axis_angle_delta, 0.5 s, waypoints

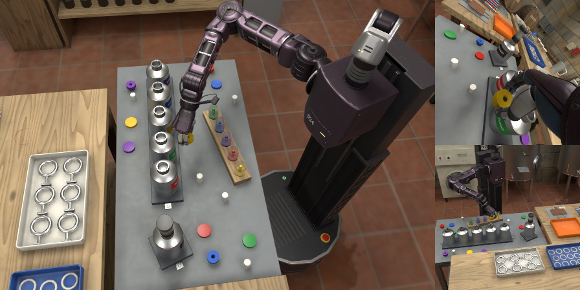R 452 -239 188, 0 0 -100, 76 66 0, 34, tips 13 15 104, 20 62 105, 6 62 105, -9 35 47, -18 35 43. Base. Camera 715 400 1250, -27 -45 -85, -88 47 4

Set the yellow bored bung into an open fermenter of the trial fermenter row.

position: 2.8 -11.5 2.9; rotation: -0.03 -0.01 -1.00 8.9; gripper: 1.9; thumb: 0.1 1.5 -0.3; index: -0.1 -0.8 -0.2; middle: 0.0 -0.7 -0.2; ring: 0.0 0.0 0.0; little: 0.0 0.0 0.0
base: 0.0 0.0 0.0
